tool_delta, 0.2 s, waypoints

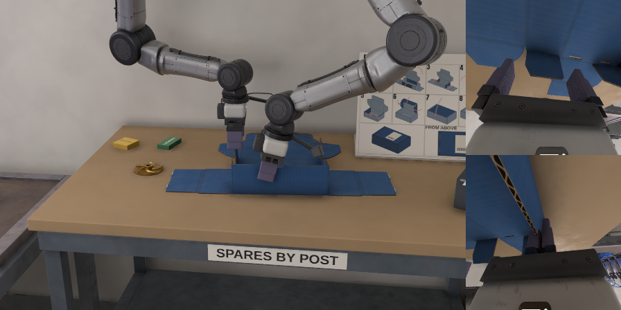R 72 568 1344, -24 97 3, -7 1 -100, 3. L 1 545 1543, 0 100 0, -7 0 -100, 94. Base. Camera 622, -1 36 93, 100 1 0

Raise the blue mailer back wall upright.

R501500506499500500498 L500500520501500500500 B500500501
